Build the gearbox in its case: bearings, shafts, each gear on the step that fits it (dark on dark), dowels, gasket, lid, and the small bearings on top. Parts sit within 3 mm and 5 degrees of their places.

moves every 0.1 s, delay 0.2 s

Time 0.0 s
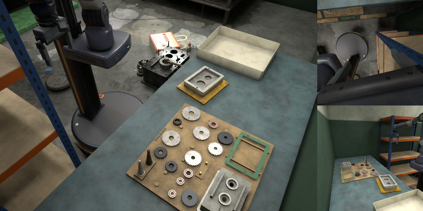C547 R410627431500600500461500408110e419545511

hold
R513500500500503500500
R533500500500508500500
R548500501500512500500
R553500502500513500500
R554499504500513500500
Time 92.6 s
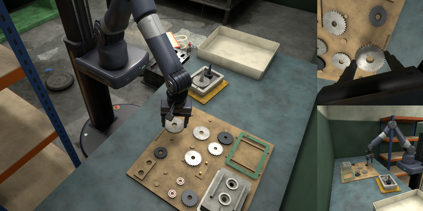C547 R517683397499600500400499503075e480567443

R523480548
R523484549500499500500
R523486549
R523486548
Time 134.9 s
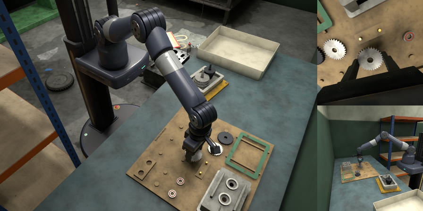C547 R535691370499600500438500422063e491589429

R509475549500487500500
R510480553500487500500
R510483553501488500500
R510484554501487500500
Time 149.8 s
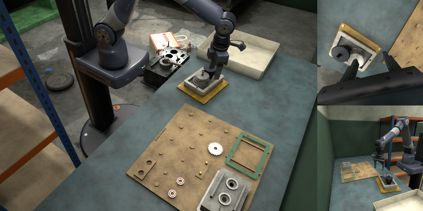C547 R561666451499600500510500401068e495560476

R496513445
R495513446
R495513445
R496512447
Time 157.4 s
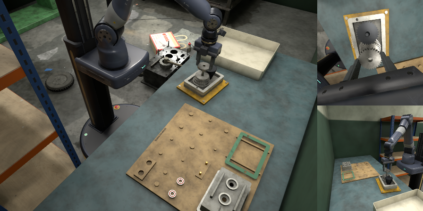C547 R553669470500600500582500443055e489556483

R499515500
R499511500
R499508500
R499506500
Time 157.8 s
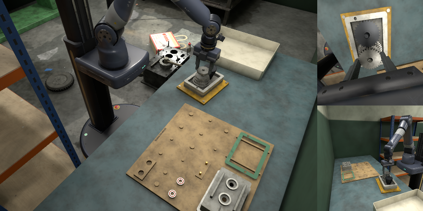C547 R553676470499600500582500443055e493558482

R499505500
R499503500
hold
hold
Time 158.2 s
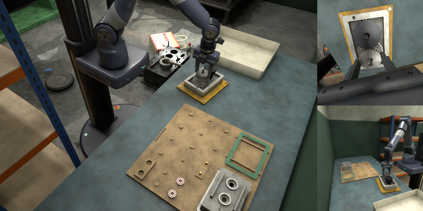C547 R553679470499600500582500443055e496560481

hold
R499499500500500500510
R499499500500500500508
hold
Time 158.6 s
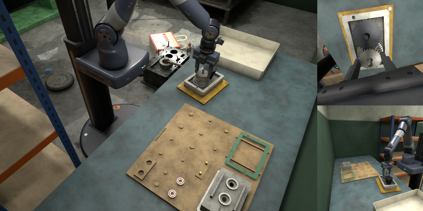C547 R553680470499600500582500443056e496560481

hold
R499494498
R499483496
R498478484
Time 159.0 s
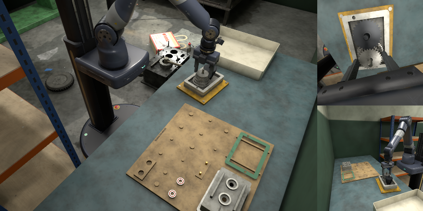C547 R553679470499600500582500443063e496560482

R496482465500499500497
R495491451
R495497445500500500495
R496502444500500500492
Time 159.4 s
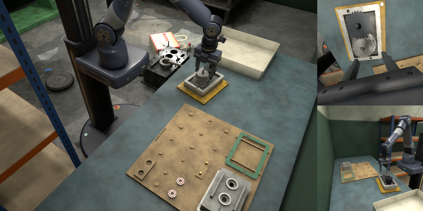C547 R552672460499600500583500444060e492558479

R495504445
R495505444499499500496
R495506445
R495506446500500500495
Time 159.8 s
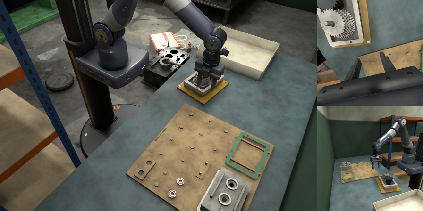C547 R551673436499600500583501444048e492561468

R495506445
R495506446499499500496
R495506445
R495506444499500499496
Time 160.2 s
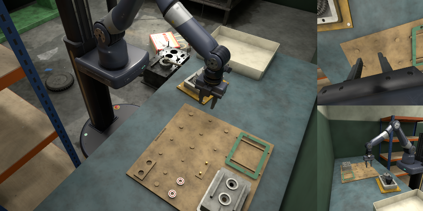C547 R549676412499600501583501445039e494568455

R495506446500500499500
R496507446500499500495
R496508446
R495511446499500500496
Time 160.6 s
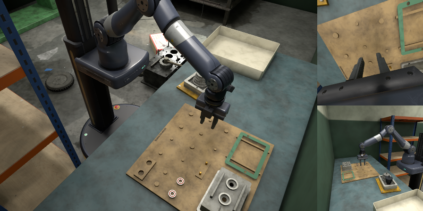C547 R548679385499600501584501446030e496582439

R495514448
R496518457
R498521473
R499517487499499500500
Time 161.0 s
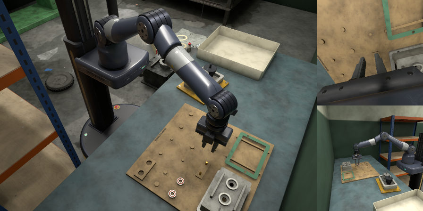C547 R546686363499600501584501446026e496600426

R499508495
R499500499499500499497
hold
R500499501500500500500
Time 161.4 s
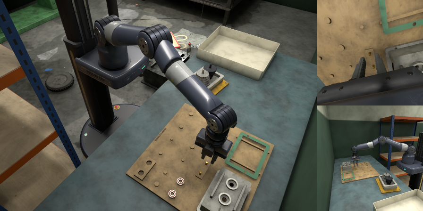C547 R546690360500600500584500446026e497606424

hold
hold
hold
hold
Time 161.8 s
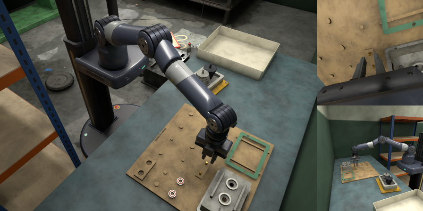C547 R546690360499600500584500446023e497606424

hold
R499499501
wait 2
R499507501
R499515501
R499518501
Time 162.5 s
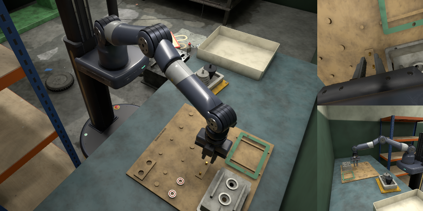C547 R546690360500600500584500446023e497606424

R499515500
R499509500
hold
R500498501
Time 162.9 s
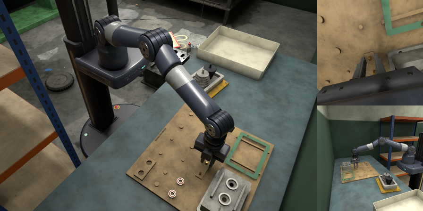C547 R546698360499600500584501446023e497609423

R500498501500500500477
hold
hold
hold
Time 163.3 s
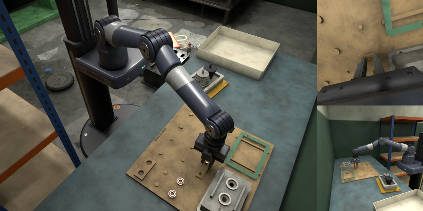C547 R546698360499600500584501446015e497610423

hold
hold
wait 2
R499489503
R500477507
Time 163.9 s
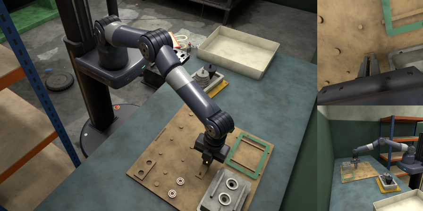C547 R546698360499600500584501446007e498610423

R503471522
R505472537
R507474547500499500500
R507479549
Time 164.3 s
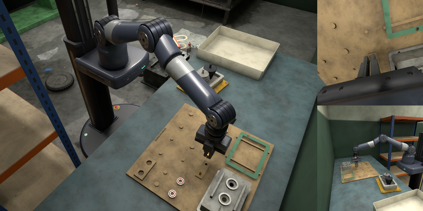C547 R547689366500600500584500446007e497602426

R507483551
R507485551
R507486552
R508486553500499500500
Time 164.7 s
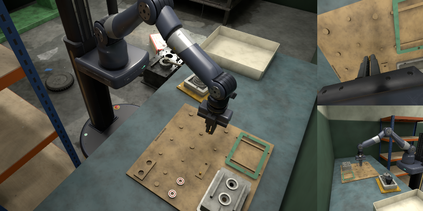C547 R550680388500600500585500447007e497583438

R508486551
R507486551
R507486552
R507486551501499500500
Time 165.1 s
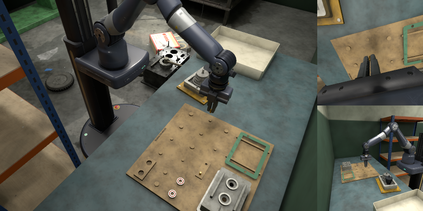C547 R554674413500600499585500448007e496570455

R507485552
R507486551
R508486551
R507486551
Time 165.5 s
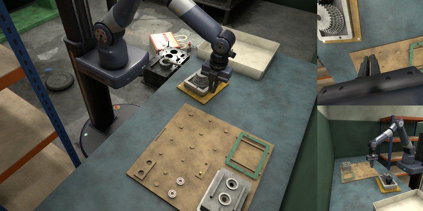C547 R557669432500600499586500448007e495564464

R507486552500499500500
R507486551
R507487551
R507488552
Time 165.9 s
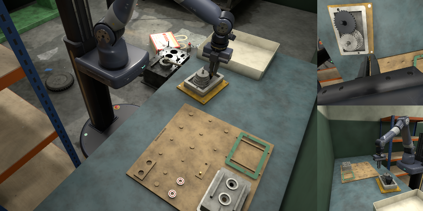C547 R561662457500600499586500449007e492558478

R507493552501499500500
R507502552
R507516547
R506528540
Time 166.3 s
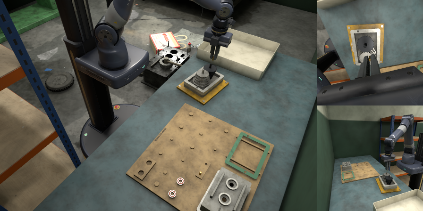C547 R564660477499600499587500450007e492557485

R504540528
R502546517500499500500
R500542508
R499530502
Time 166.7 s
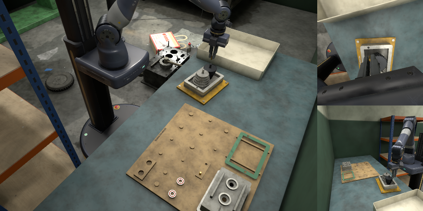C547 R566676493499600499587501450007e502564493

R499515500
hold
hold
hold
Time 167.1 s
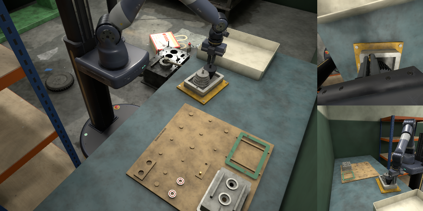C547 R566685494499600499587500451007e506567493

hold
hold
R498499498
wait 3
R499500500
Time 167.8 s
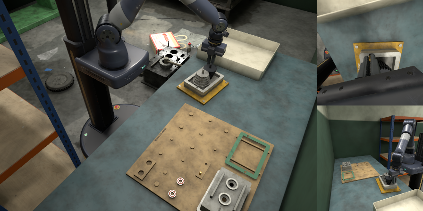C547 R566684493499600499587500451007e506567493

R499502500
R499504500
R499505499
R499504499
R499504500
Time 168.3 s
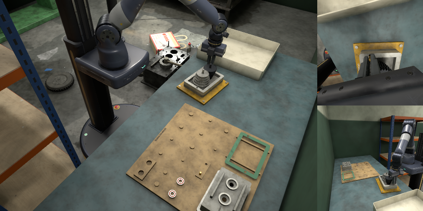C547 R566686494499600499587500451007e507568493

R499504500
R499504499
R499503499
hold
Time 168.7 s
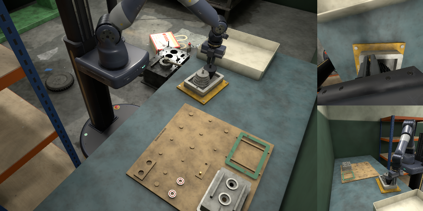C547 R566688494499600499587500451007e507569493

hold
hold
R499499499500500499510
R499499499500500499507
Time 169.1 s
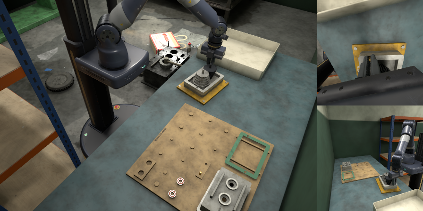C547 R566689494499600499587500451007e508569493

hold
hold
hold
hold
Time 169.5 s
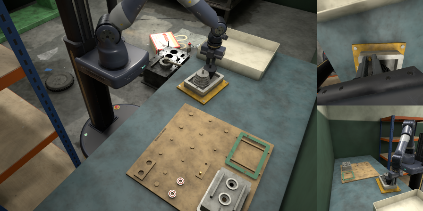C547 R566689493500600499587500451014e508569493

R499488500
R498475499
R495461496500499501500
R492454492499499501500
R484457483499499501500
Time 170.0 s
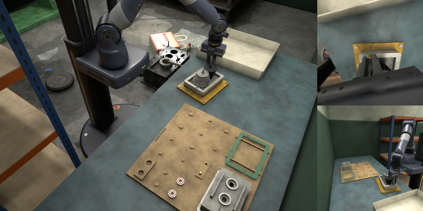C547 R566682493500600499587500451014e502564493

R476467474499499501500
R471482464499499501500
R471497459498499501503
R476504453498499501500
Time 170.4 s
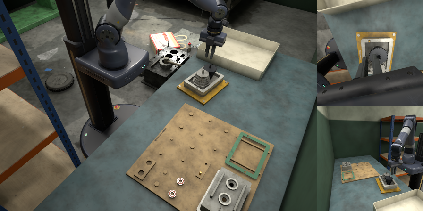C547 R558665485499600498588500452014e490556489

R481505449
R486506448499499501500
R488506448498498501500
R490506448
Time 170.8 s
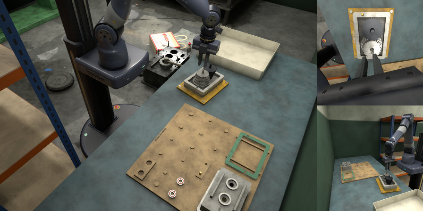C547 R550667467498600496588500453017e487555483

R491506447498499500500
R492507448498499501503
R493506448498499501500
R494506447
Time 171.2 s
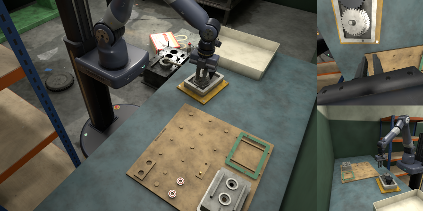C547 R546670444497600494589500455017e488557473

R494506448498499500500
R495506448
R495506447498499501500
R495506447498499501500
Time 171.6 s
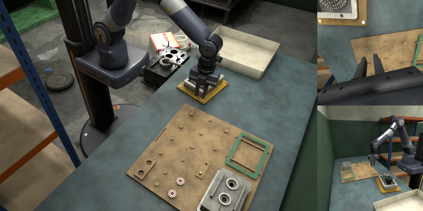C547 R543673419496600492590500457020e491563459

R496506448498499500500
R496505448498499500500
R495505448498499501503
R495506448498499501500
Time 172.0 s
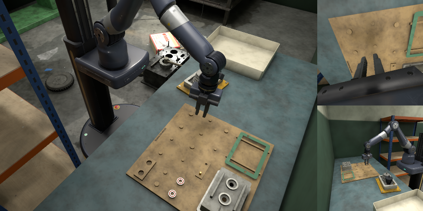C547 R542676396495599491591501458020e492572447

R496507447498499500500
R496508448498499500500
R495509448498499500500
R495513450498499500500
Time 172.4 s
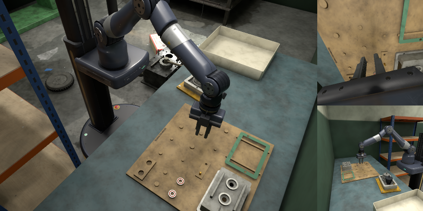C547 R540678376494599489591501459023e493581437

R496516454498499500500
R497520467
R498520481499499500500
R499511493
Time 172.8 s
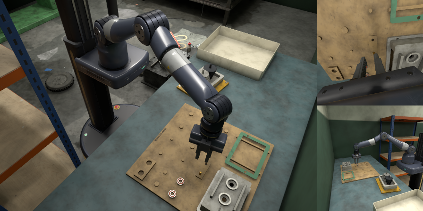C547 R539684354494599487592501461023e494598425

hold
R500499501499500500500
hold
R500501501
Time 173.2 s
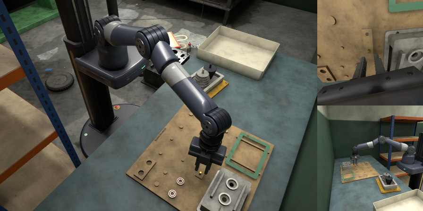C547 R538690349494599486592500462023e494606422

R499507501
R500514501
R500517501
R500515501
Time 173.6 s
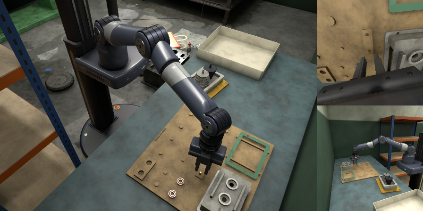C547 R539691349494599486592500462023e495606422

R499509501
hold
hold
R499499500500500500477
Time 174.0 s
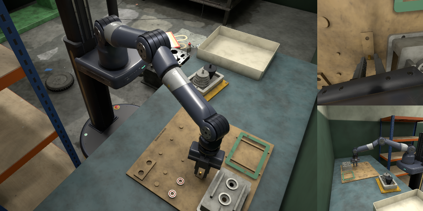C547 R539698349494599486592500462023e495610421

hold
hold
R500499501
hold
